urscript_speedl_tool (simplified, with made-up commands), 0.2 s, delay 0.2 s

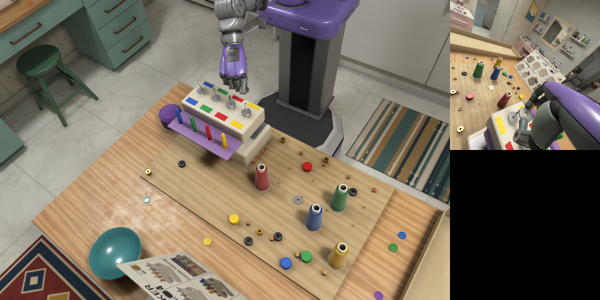R -30 762 747, 9 99 -9, -8 -8 -99, 5, tips 17 30 104, 18 65 105, 7 33 70, -8 29 65, -17 31 57. Base. Camera 1037, -9 81 58, 99 11 0

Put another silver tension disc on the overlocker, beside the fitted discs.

speedl(in_tool([-0.155, -0.089, -0.001, 0.01, 0.09, -0.38]), a=5)
rq_move(255)
set_thumb([0.000, 0.000, 0.000])
set_index([0.000, 0.000, 0.000])
set_middle([0.000, 0.000, 0.000])
set_ring([0.000, 0.000, 0.000])
set_little([0.000, 0.000, 0.000])
set_base([0.000, 0.000, 0.00])
